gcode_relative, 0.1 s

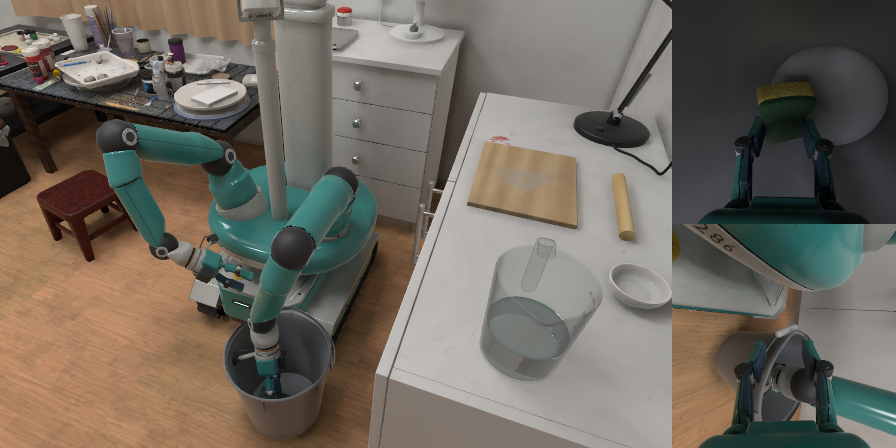R 311 10 327, -31 76 -57, -14 56 82, 46. L 475 174 105, 30 23 -93, -89 -28 -36, 46. Camera 1038 575 1254, -72 -29 -63, -37 93 0

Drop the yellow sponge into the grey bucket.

T2 G91 G1 X0.1 Y-0.2 Z-0.3 A0.0 B0.0 C0.0 S78.2
